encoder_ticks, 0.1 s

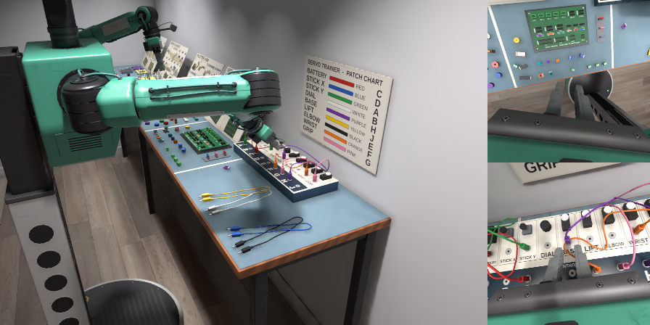R joints 94 22 -117 98 -139 61 -82, 699 -61 110, 68 1 -73, 1 -100 -1, 19. L joints 122 88 -98 126 -70 95 -157, 410 396 344, 13 -21 -97, -33 -93 16, 19. Torso joints 699. Base. Camera 27 -1152 669, 40 80 -44, 90 -44 0
3116,2296,717,3159,472,2738,1114,19,3433,3051,938,3482,1247,3126,258,19,699,0,0,2048

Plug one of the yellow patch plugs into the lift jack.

3175,2333,748,3229,675,2785,1042,19,3432,3051,938,3482,1246,3126,258,19,699,0,0,2048
